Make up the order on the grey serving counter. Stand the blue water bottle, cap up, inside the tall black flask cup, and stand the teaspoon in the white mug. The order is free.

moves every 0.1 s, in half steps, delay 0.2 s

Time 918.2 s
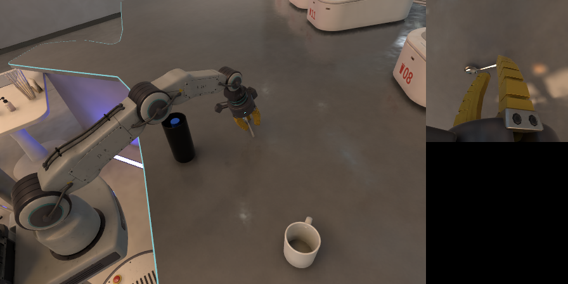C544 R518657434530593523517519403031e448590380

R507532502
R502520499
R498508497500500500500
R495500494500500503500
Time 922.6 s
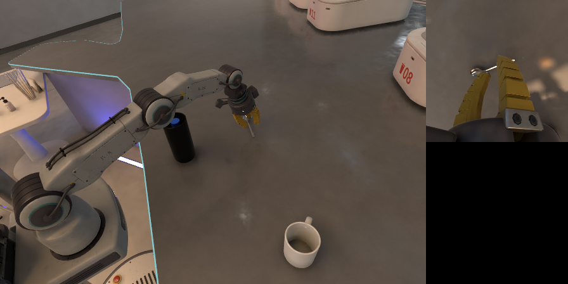C544 R517656436528593523509521403031e448591381

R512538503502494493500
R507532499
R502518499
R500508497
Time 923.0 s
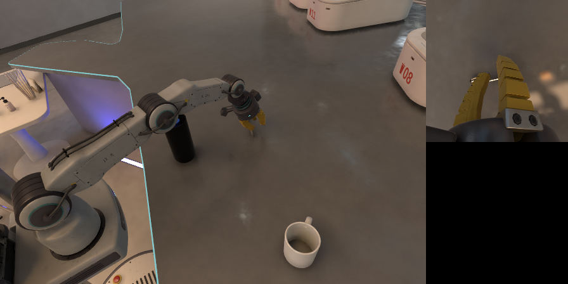C544 R521663438534590527518522404031e449596381

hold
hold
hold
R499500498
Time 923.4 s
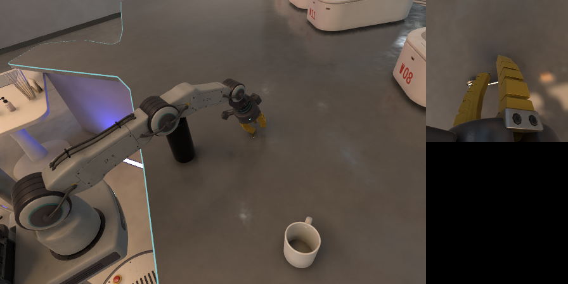C544 R521665438534590527518522404030e449597381

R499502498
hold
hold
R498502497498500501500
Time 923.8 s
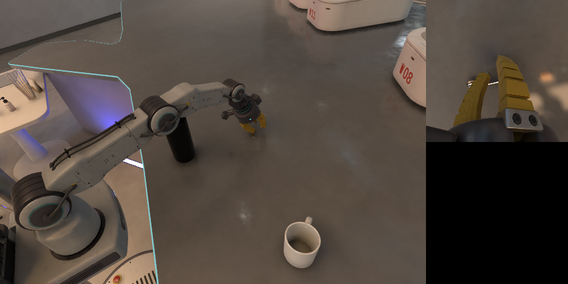C544 R521665438534590527518522404030e449597381

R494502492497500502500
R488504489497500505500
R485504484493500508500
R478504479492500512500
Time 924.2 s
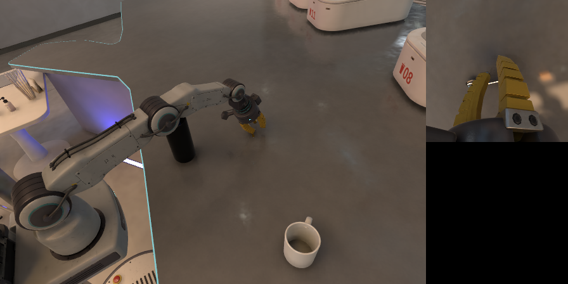C544 R520665437533591526518521404030e449596381

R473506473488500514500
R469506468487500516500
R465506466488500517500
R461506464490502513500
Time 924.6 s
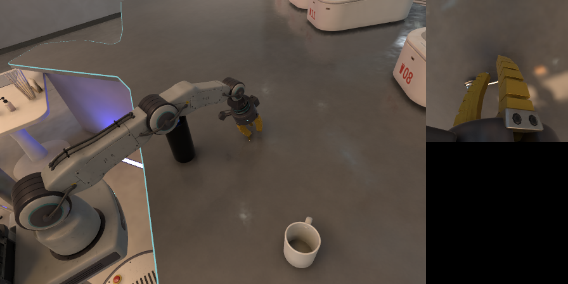C544 R515666433524595519516515403030e449594381

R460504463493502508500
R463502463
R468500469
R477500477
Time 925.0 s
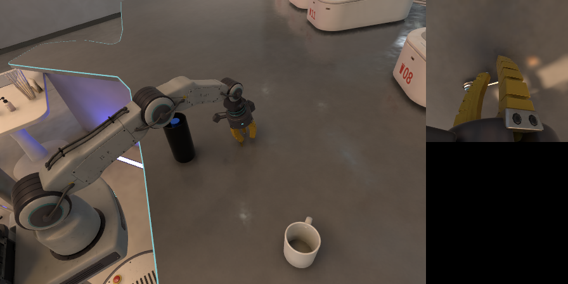C544 R507667425517598513514510402030e447583379

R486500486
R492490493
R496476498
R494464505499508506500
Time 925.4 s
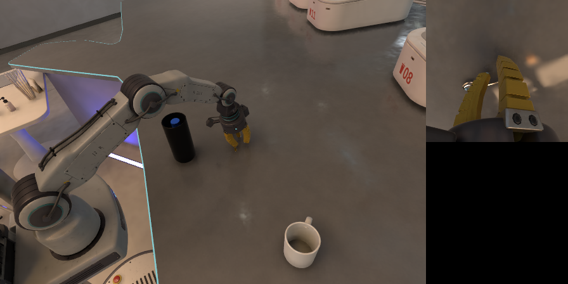C544 R502667421516598513514510402030e445577377

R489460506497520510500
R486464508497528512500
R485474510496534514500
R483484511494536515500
